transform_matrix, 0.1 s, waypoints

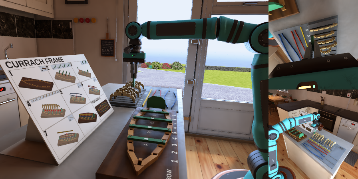R 721 -98 158, 0 -1 -100, 100 -5 0, 7. Camera 573 828 309, 15 -96 -23, -99 -16 3
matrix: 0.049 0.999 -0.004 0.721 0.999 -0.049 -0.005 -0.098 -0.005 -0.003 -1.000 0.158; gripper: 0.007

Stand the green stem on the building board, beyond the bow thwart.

matrix: 0.043 0.999 -0.002 0.711 0.999 -0.043 0.006 -0.056 0.006 -0.002 -1.000 0.157; gripper: 0.000
